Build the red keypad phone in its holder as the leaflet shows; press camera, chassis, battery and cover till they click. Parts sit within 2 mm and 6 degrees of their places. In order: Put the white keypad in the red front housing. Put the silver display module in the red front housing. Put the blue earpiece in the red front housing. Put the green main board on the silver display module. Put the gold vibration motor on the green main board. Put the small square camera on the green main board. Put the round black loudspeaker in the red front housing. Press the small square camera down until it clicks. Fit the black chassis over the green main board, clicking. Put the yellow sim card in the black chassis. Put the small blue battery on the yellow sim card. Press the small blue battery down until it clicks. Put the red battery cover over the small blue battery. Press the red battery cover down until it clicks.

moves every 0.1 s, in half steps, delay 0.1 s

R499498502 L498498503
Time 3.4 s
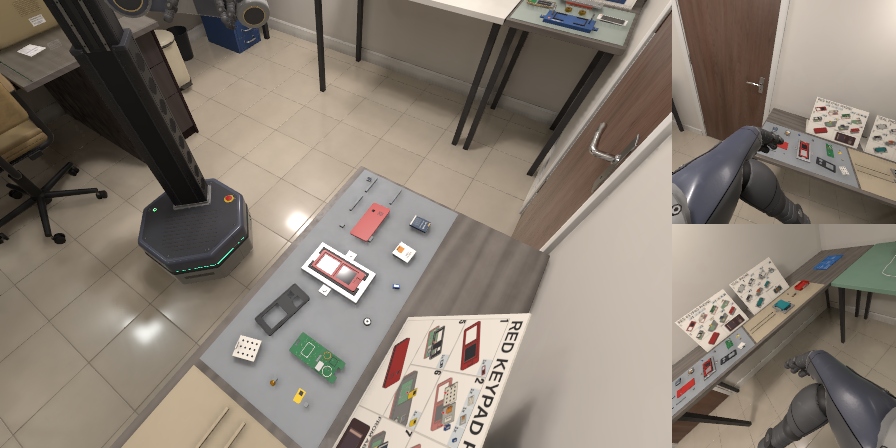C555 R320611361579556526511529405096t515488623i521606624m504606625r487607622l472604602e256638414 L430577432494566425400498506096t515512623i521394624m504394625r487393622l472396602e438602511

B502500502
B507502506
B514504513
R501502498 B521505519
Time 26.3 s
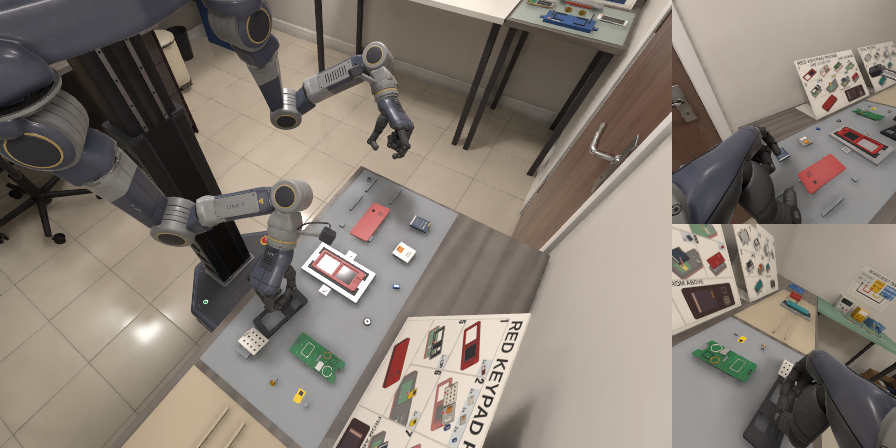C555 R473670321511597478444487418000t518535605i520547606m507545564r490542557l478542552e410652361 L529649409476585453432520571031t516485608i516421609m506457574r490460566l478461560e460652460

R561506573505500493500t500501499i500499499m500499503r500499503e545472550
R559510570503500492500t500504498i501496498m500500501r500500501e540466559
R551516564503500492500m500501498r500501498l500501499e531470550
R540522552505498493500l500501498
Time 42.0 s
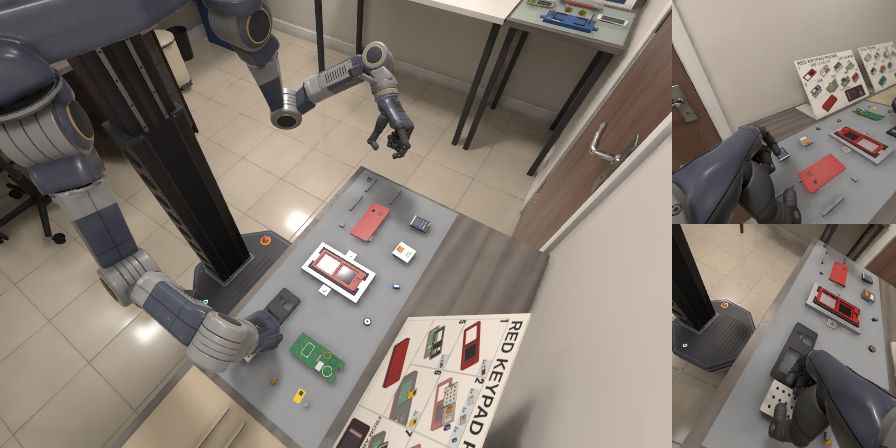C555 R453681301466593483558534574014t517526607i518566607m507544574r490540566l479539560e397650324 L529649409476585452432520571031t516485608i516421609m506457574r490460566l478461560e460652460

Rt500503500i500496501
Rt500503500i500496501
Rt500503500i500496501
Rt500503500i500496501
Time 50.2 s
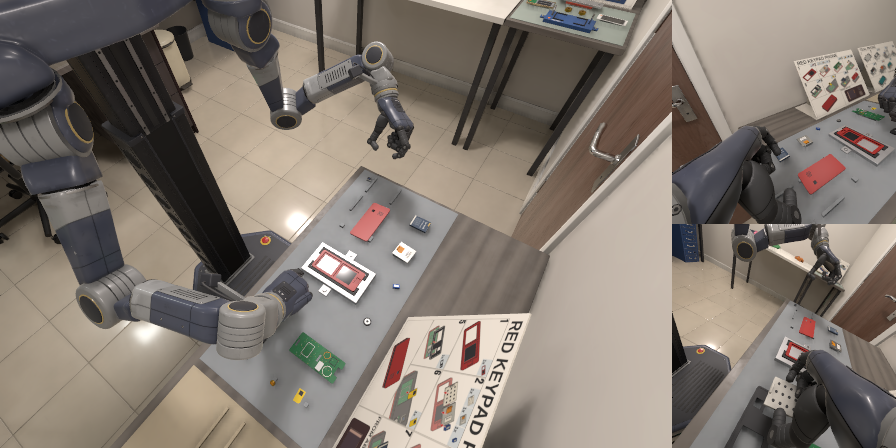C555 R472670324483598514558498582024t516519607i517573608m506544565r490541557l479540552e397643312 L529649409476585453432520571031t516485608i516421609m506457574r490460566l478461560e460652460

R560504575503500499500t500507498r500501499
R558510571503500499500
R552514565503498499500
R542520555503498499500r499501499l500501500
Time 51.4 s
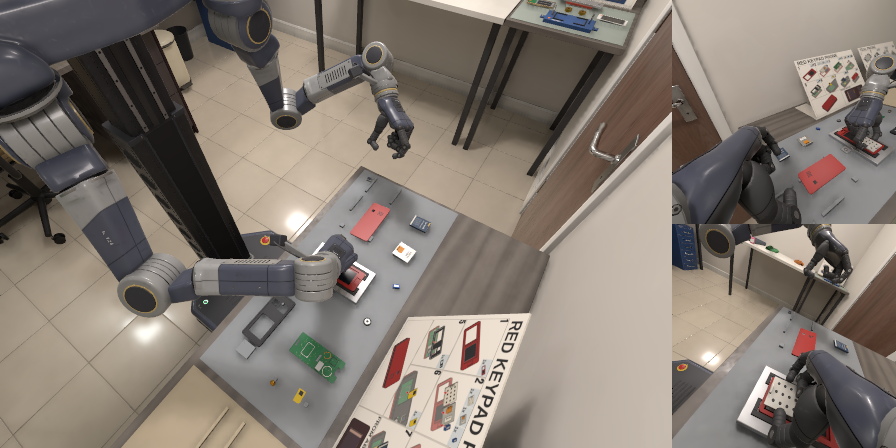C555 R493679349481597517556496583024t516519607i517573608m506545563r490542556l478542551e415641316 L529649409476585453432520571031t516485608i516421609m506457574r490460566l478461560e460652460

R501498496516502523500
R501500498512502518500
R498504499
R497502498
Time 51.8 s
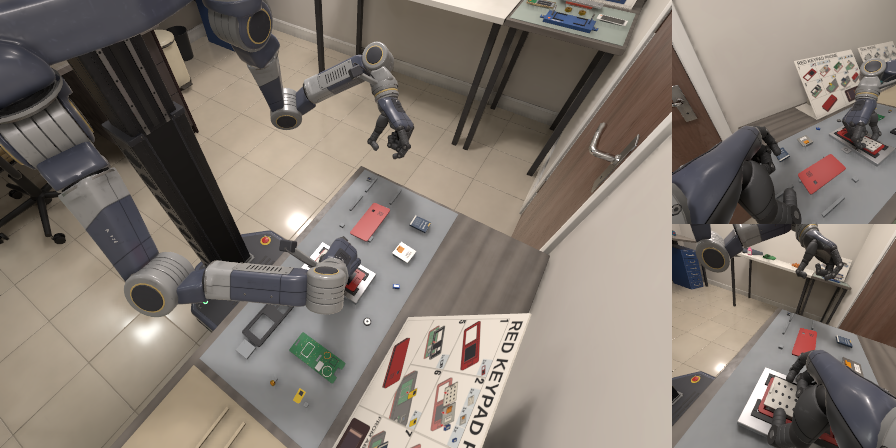C555 R493679349470592525557497582024t516519607i517573608m506545563r490542556l478542551e420638316 L529649409476585453432520571031t516485608i516421609m506457574r490460566l478461560e460652460

R498500496
R499500494497500498500
R499500494493500495500
R498502496490500493500
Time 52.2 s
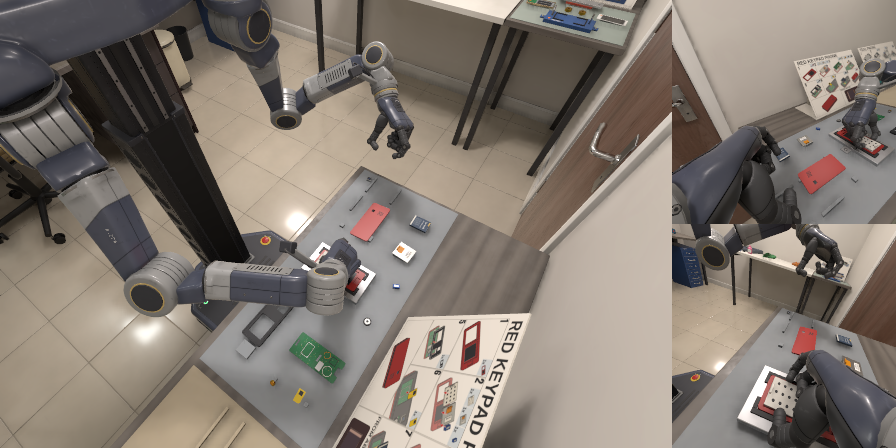C555 R493679348471593523557497582024t516519607i517573608m506545563r490542556l478542551e420638316 L529649409476585453432520571031t516485608i516421609m506457574r490460566l478461560e460652460

R497502501488500492500
R498500503492500494500
R498500503
hold
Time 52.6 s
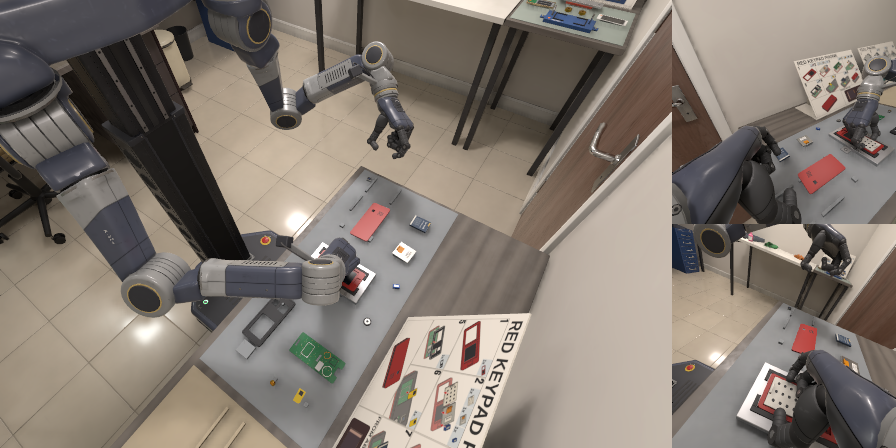C555 R494680348475595517557500582024t516519607i517573608m506545563r490542556l478542551e418639316 L529649409476585453432520571031t516485608i516421609m506457574r490460566l478461560e460652460

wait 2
Rt500503499i500496499
Rt501500500i500499500
Rt498498500i500502500
Rt498497501i500503500
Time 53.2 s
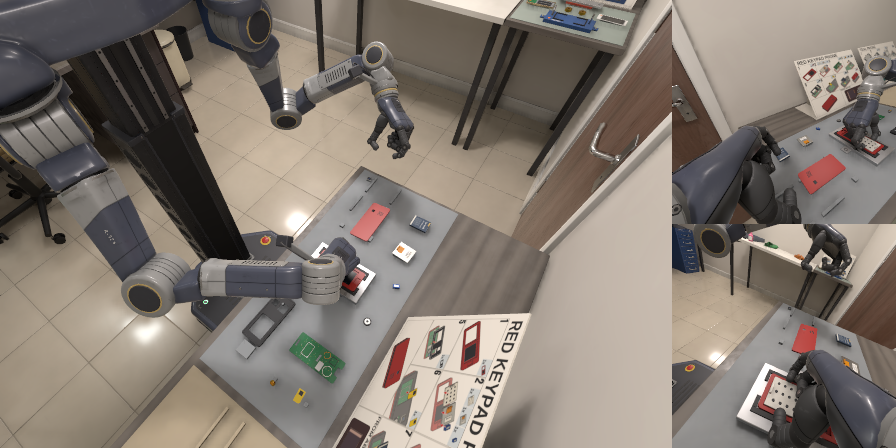C555 R494680348475595517557500582025t516519607i516573608m506545563r490542556l478542551e418639316 L529649409476585453432520571031t516485608i516421609m506457574r490460566l478461560e460652460

Rt498497501i500504500
hold
Rt499498501
Rt500498501
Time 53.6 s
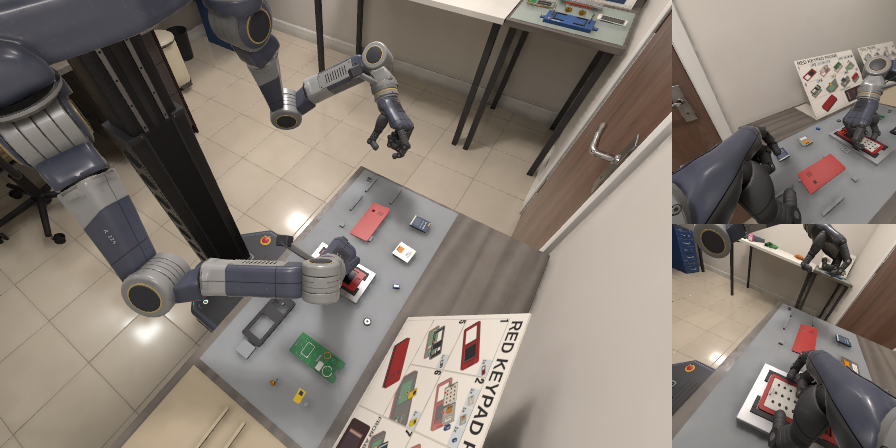C555 R494680348474595517557500582028t515517607i516577608m506545563r490542556l478542551e418639316 L529649409476585453432520571031t516485608i516421609m506457574r490460566l478461560e460652460

R497498498t500497501
R497488498
R497480501
R497476501t501501500m500499504r500500503l501498502
R497480501t501501499m500499506r500499504l500499503
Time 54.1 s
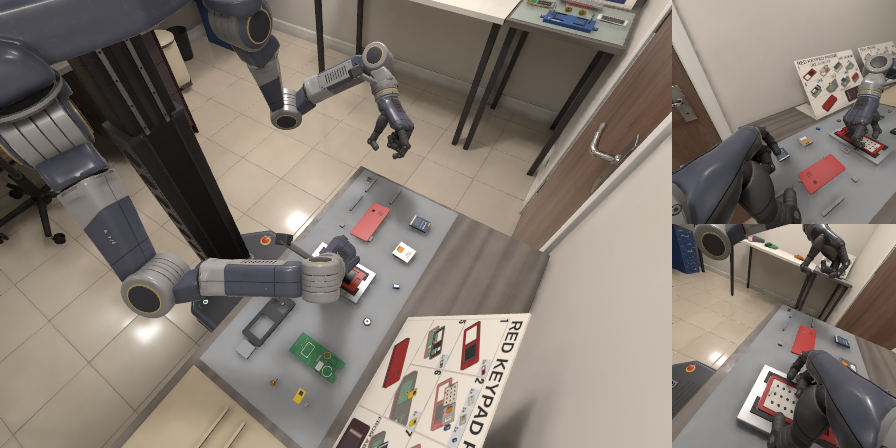C555 R493677348474595517557500582031t515515608i516577608m506545563r490542556l478542551e418639315 L529649409476585453432520571031t516485608i516421609m506457574r490460566l478461560e460652460

R498488499m500500507r500498507l501498506
Rm500500506l500499504
Rm500500505r500500504
R497500501m500499504r500500502l500500502
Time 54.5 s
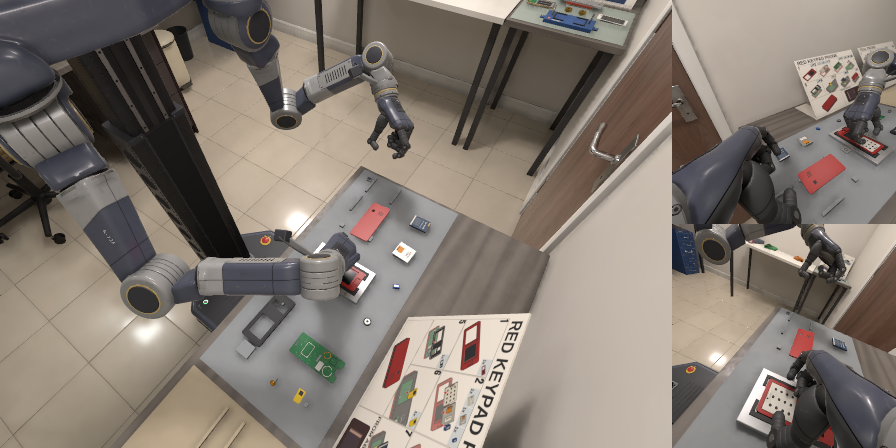C555 R493675348474595517557500582030t516516607i516577608m506544570r490540562l478540556e419639315 L529649409476585453432520571031t516485608i516421609m506457574r490460566l478461560e460652460

R497492501500502500500r500500502 L498500496500496500500t500499499i500501499
R495480497500506500500r500500502 L499500487503488499500
R491470489503514499500l501500501 L501502477506480499500
R484468481506524502500r500500501l501500501 L504504466506474499500
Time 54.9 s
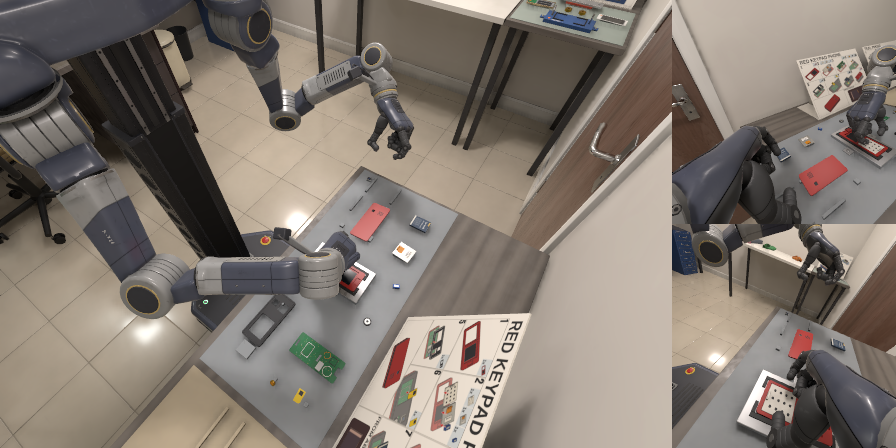C555 R493673348475595518559500581029t516516607i516577608m506543574r490540565l478540558e418639315 L529649408478585452429520568030t516485607i516422608m506457574r490460566l478461560e459652459

R476468471507530500500 L503506461507470497500
R470468462507532500500 L504508459508466498500
R466470457507532500500 L505510457507466500500
R463472455507534500500 L507510458507466500500
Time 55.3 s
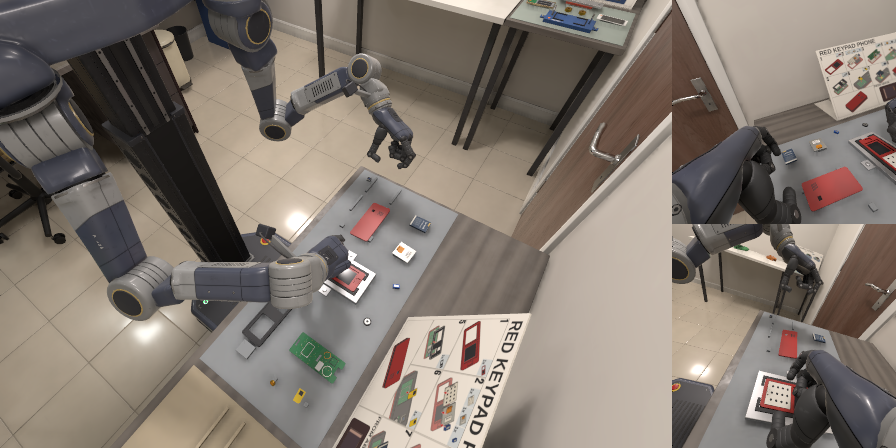C555 R489666342480594528575497567029t516516607i516577608m506543574r490540566l479540559e409643315 L531651399489588453416517551030t516484607i516422608m506457574r490460566l478461560e453655450

R461474451508534498500 L507512458509466501500
R459474450508532498500e453516516 L507512458509464501500
R459476447506532499500e456514518 L507514461509464501500
R456478448507532497500e460516526 L505516460509466501500
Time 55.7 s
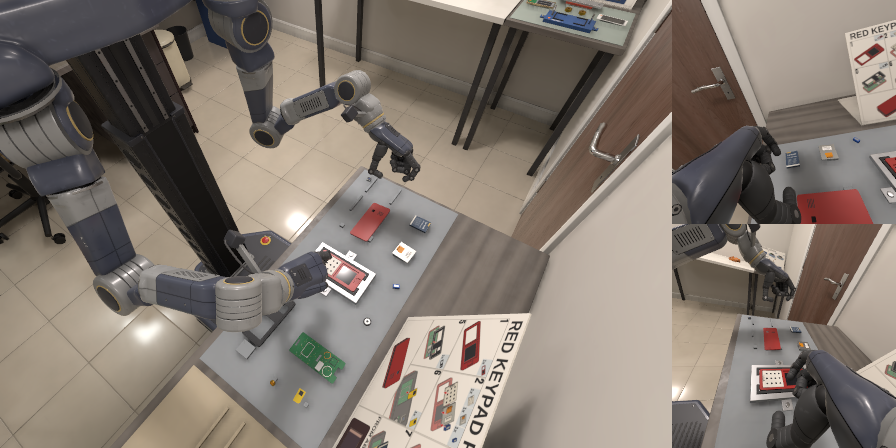C555 R481660332490592538589492545029t516516607i516577608m506543574r490540566l479540559e398648320 L533654390500590457405513528030t516484607i516422608m506457574r490460566l478461560e449656445

R454480447507534497500 L507516461508466503500
R455482445507534497500 L507518461506466502500
R454482444507532497500 L509518462506464502500
R454484444505532496500 L507518461507464505500
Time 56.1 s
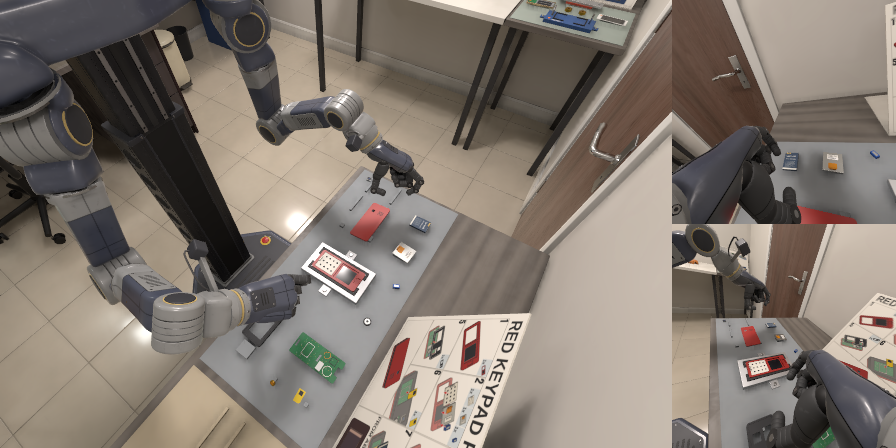C555 R472655320503590543597488519029t516516607i516577608m506543574r490540566l479540559e390651327 L535658381509593464401511504030t516484607i516422608m506457574r490460566l478461560e456655447

R454486444505534496500 L509518462505464506500
R452486443505534496500 L509520462504464505500e588476478
R452486446505532493500 L509520462504466505500
R456488448505530493500 L508520464505466506500
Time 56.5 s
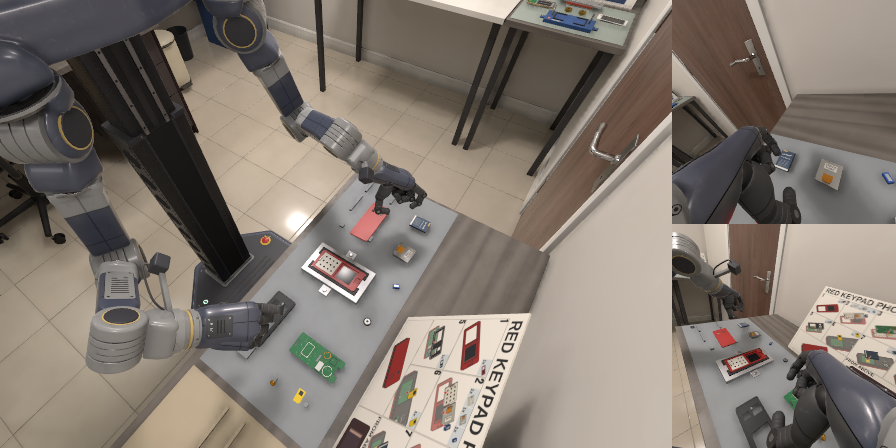C555 R462652307517588544598484493029t516516607i516577608m506543574r490540566l479540559e386653333 L537662372514595472403508477030t516484607i516422608m506457574r490460566l478461560e475651446

R458490452503528495500 L507520466505466506500
R462494460502524497500 L507522468504466505500
R471496468502520497500 L506522470503466507500
R478496475501516498500 L506522473502466508500
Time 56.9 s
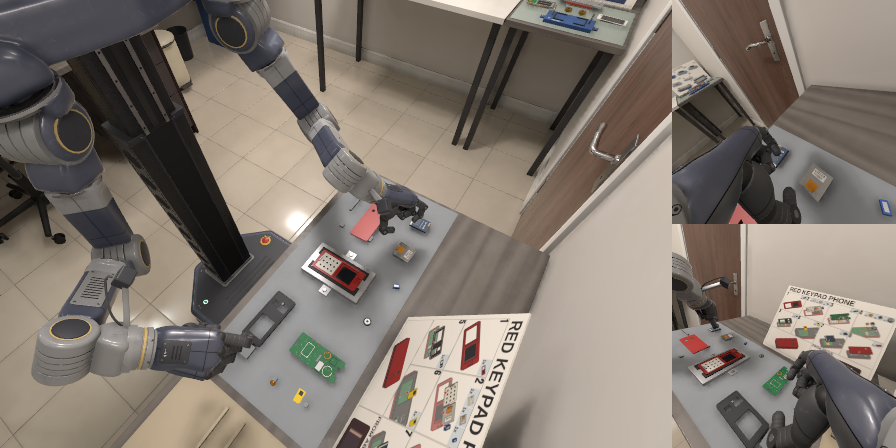C555 R453650296531586542594480471029t516516607i516577608m506543574r490540566l479540559e385654338 L540667365517596480412505453030t516484607i516422608m506457574r490460566l478461560e487646434

R486496485501510498500 L505524475502466508500
R493498495 L506524477503466507500
L504520481503470507500
L502516487501476506500
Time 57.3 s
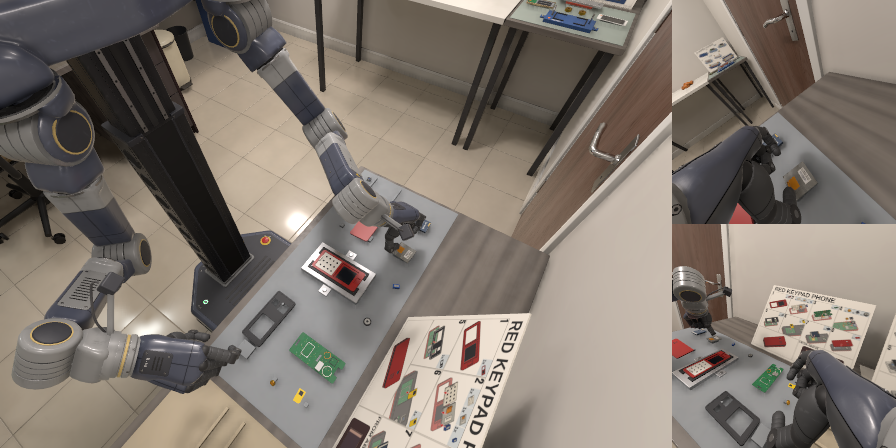C555 R450649292535585540591479463029t516516607i516577608m506543574r490540566l479540559e385655339 L541673359516598486427502431030t516484607i516422608m506457574r490460566l478461560e491640421

L500514493501480506500
L501512496499484504500
L500508500499490502500
L501502503500496500500
